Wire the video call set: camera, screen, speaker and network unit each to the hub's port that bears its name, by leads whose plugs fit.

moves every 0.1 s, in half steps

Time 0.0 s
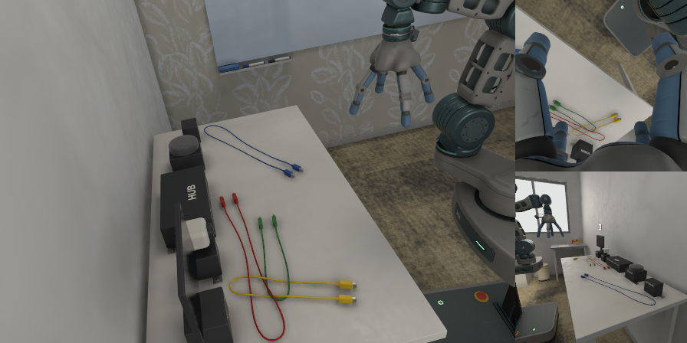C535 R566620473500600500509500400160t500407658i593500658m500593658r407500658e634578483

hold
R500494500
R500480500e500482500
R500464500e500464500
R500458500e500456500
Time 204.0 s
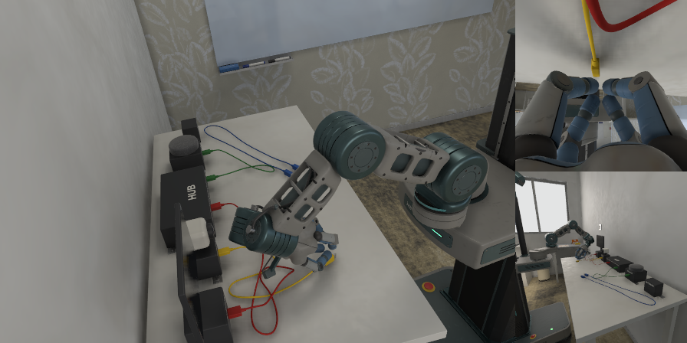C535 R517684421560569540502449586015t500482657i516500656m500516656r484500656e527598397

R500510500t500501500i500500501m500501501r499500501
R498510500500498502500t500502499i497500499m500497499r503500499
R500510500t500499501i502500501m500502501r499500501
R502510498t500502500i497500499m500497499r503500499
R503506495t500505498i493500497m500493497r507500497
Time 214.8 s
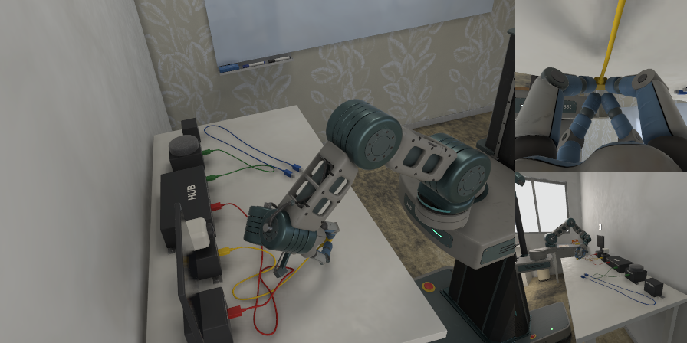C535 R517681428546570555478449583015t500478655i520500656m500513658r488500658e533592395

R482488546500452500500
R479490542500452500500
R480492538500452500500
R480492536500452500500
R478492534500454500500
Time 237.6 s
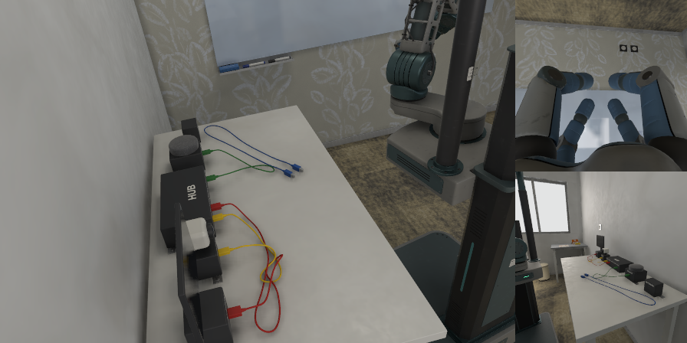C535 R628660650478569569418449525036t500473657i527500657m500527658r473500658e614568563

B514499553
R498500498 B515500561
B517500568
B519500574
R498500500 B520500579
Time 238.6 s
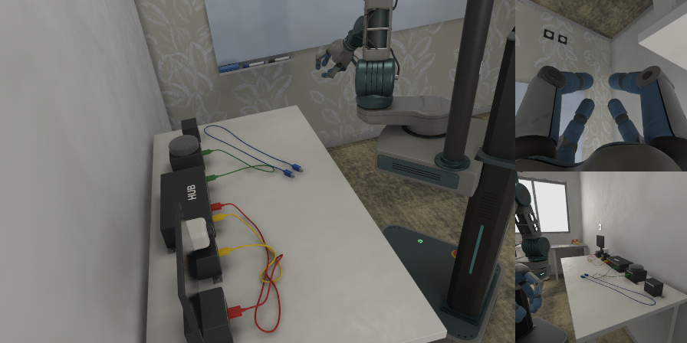C535 R541660642447570548416449480036t500473657i527500657m500527658r473500658e575568560

B522502589
B522502585
B521502580
B520502576
B519501571
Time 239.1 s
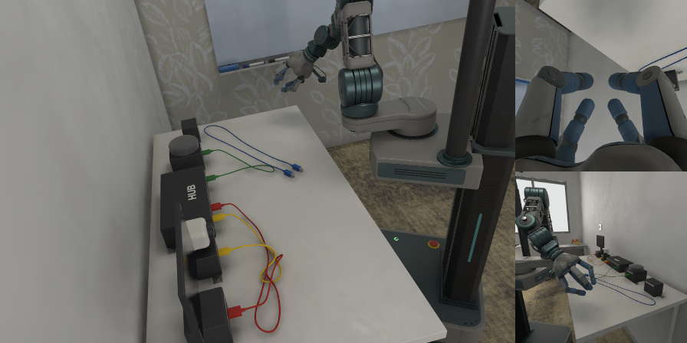C535 R501661620436570532425449458036t500473657i527500657m500527658r473500658e555568549

B517501565
B515501559
R502500502 B513501551
B511501542
B509501533
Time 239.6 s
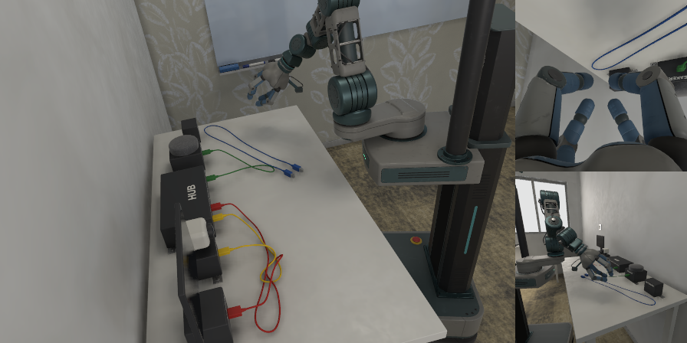C535 R474661593430570516436449442036t500473657i527500657m500527658r473500658e544568539

B507501524
B505501515
R503500504 B502501506
hold
hold
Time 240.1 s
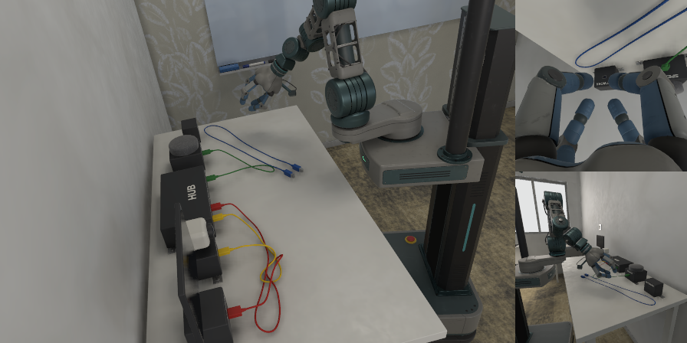C535 R469661587429570512440449438036t500473657i527500657m500527658r473500658e541568536

hold
R498500498
hold
hold
R511502480500486500500 B500500500
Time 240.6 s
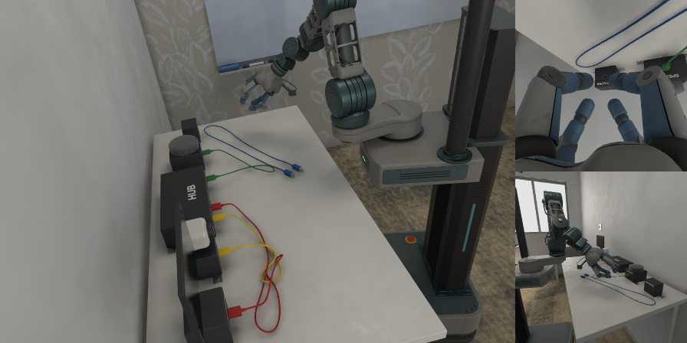C535 R469661587429570512440449438036t500473657i527500657m500527658r473500658e541569536

R521502460500470500500
R529502446500456500500
R532504441500446500500
R530504442498440500500
R529504446498438500500
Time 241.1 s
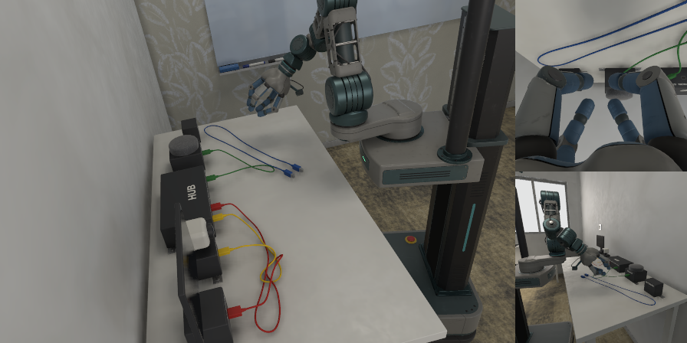C535 R476661573430570484468450420036t500473657i527500657m500527658r473500658e543569541

R525504449500438500500
R524504451500438500500
R522504453498438500500
R522504455498438500500
R520504456498440498500
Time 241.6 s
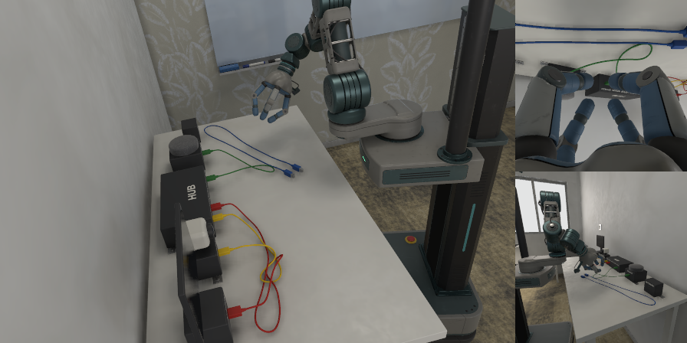C535 R483662559449569449517450415036t500473657i527500657m500527658r473500658e541573552

R518506456500440498500
R518508456500440500500
R518508454500440500500
R516508454500440500500
R514510453498440500500
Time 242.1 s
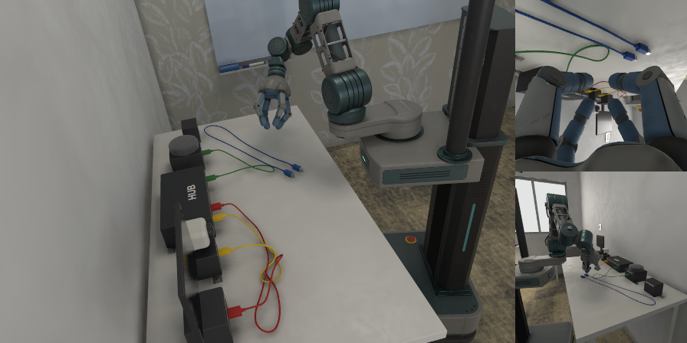C535 R488664547480570431555450433036t500473657i527500657m500527658r473500658e532577557

R515512450498440500500
R515512450500440500500
R515514447502440500500
R514518443500440498500
R513522439500440498500
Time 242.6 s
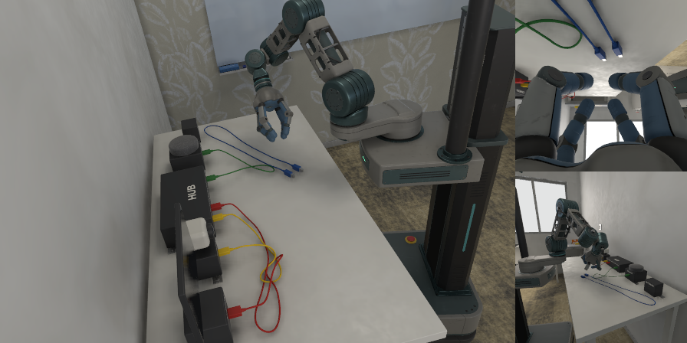C535 R494668532524569432583449478036t500473657i527500657m500527658r473500658e520582552

R513526437500442500500
R515532434500452500500
R514538441500464500500e486532431
R508540464502482502500e495542450
R503536485502494502500e503536473
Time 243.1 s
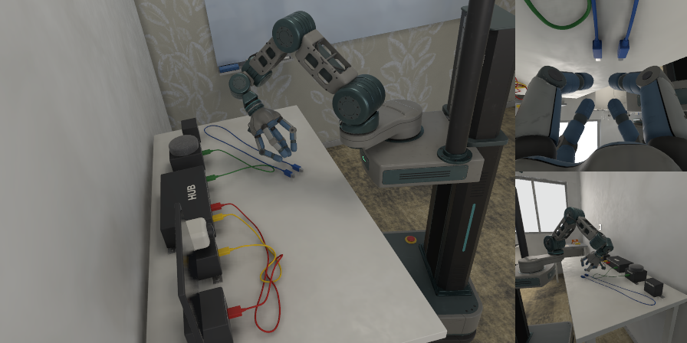C535 R498677518548569446585449511036t500473657i527500657m500527658r473500658e513589536

R502520498e502518489
R498506502e504508497
Re500502500
R500500500
hold
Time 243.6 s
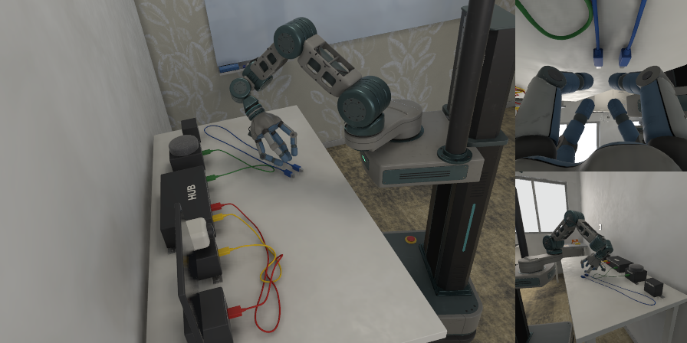C535 R498680518548570447586449511036t500473657i527500657m500527658r473500658e514592535

Rt500506500i495500500m500493500r506500500
R500506500t500511500i489500500m500489500
R500510500t500508500m500494500r506500500
R502512500t500505500i495500500m500494500r506500500
R502514500t500502499i498500499m500496498r504500498e502518498
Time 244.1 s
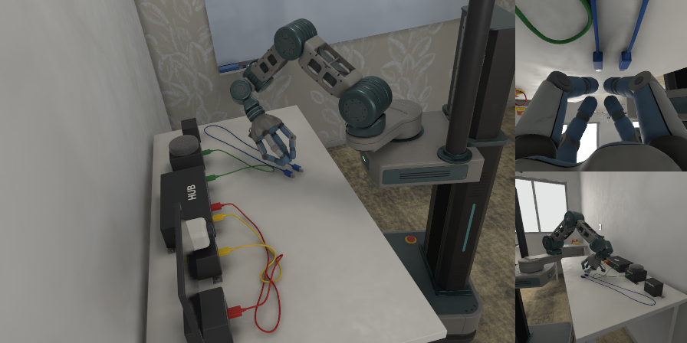C535 R498681518548570447586449511018t500482658i518500657m500519658r479500658e514593535

R502514500t500505498i495500497m500491496r508500496e502524500
R502512500t500502499i498500499m500497498r503500498e502522500
R502512500t500504499i494500498m500495498r506500498
R502512500t500505498i491500497m500493497r508500497
R502514500t500505497i491500496m500492496r509500496
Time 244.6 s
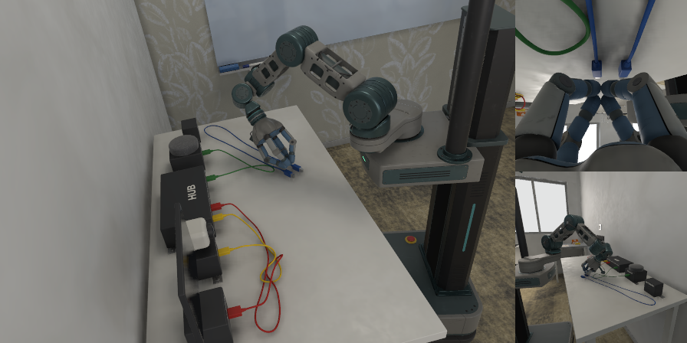C535 R499685517548570447586449511005t500487656i512500655m500512655r487500655e514598535

R500512500t500496502i504500503m500505503r496500503
R500512500
R500510500e498524502
R497506496
R493504493
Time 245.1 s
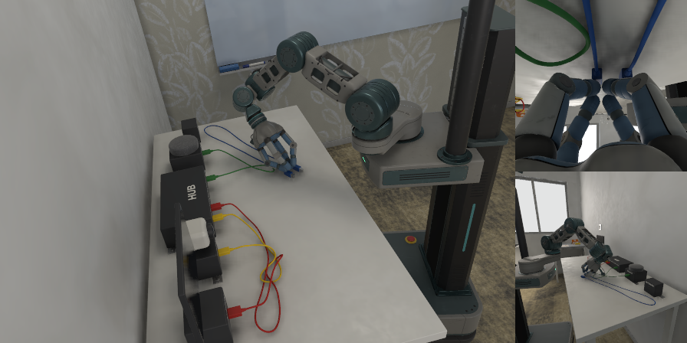C535 R498688517548570447586449511011t500486656i516500658m500516657r484500657e514602535

R490504490i501500500
R490504490t500496502
R490504492
R488504490t500494503
R488504490t500494503
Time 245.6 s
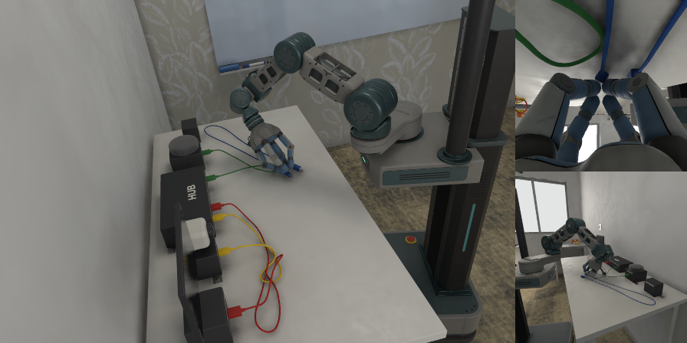C535 R496688515548570447586449511012t500485657i515500657m500516658r484500657e512602534

R490502490498500500500t500495502i502500501
R497500494490500512500t500498500i504500502
R502500502480500522500t500501499i505500502
R507498507474500527500t500503499i505500502
R505500507476502527500t500503499i505500502
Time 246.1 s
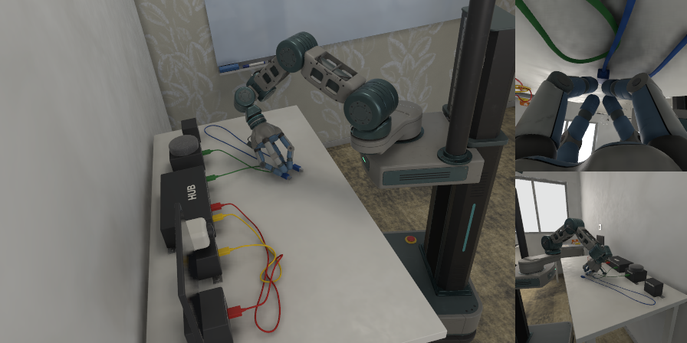C535 R495688514541569440590460515016t500481658i514500657m500516658r484500657e515603537

R503500504485502517500i506500502
hold
hold
Ri506500503
Ri507500503
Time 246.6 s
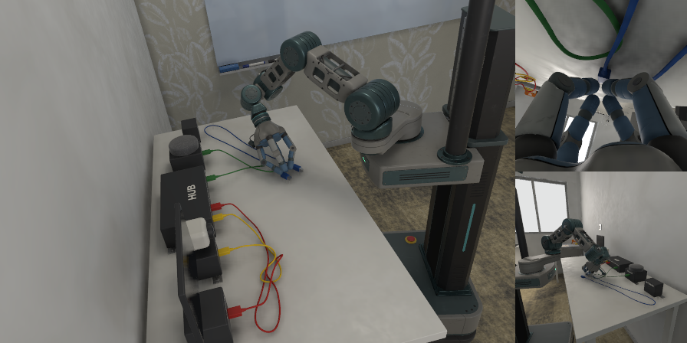C535 R495688515534567434594470518014t500483658i515500656m500516658r484500657e517604539

R500504500t500505500i499500502m500495500r505500500
R498506500i497500501
R498506500502500498500t500505500i497500501m500495500r505500500
R496504501507500493500t500506500i497500501m500494500r505500500
R495502497516500485500t500506500i497500501m500494500r506500500
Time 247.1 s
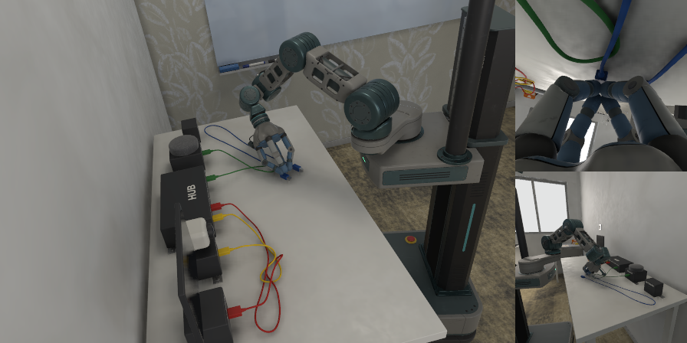C535 R495688515536568436593466517005t500488659i510500657m500512659r488500658e516604539

R495502495522500476500t500507499i496500501m500493499r506500499
R495502493523500471500t500505498i498500499m500494497r505500498
R495504493525500471500t500508496i492500496m500488494r511500495
R497504494520500478500t500512494i487500493m500483491r516500492
R500504498512500488500t500512494i485500492m500482491r517500491
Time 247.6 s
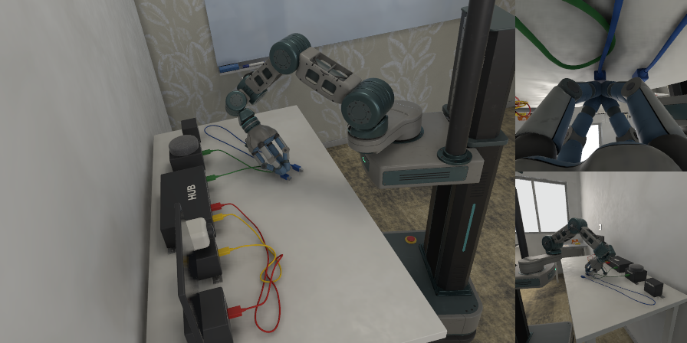C535 R494688514551569449583445509001t500491659i510500658m500511659r490500659e509603534

R500504500m500483491
hold
hold
R507500503495498505500
R513496506490498512500t500507496i490500494m500488493r511500493
